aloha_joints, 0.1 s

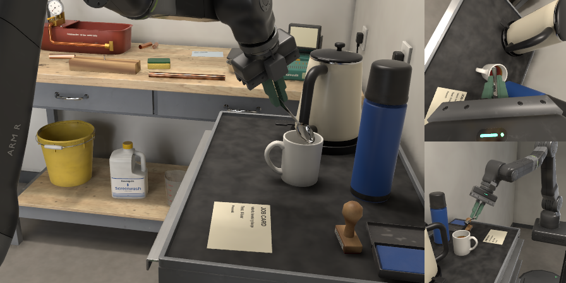R joints -70 38 62 -9 50 129, 386 612 1144, 29 43 -86, 75 46 48, 7. Torso joints 484. Camera 391 -273 1429, -13 91 -40, 99 16 2
[-1.213, 0.661, 1.077, -0.158, 0.878, 2.245, 0.07, 0.484]

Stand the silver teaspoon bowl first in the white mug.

[-1.182, 0.685, 0.984, -0.057, 0.929, 2.298, 0.00, 0.484]
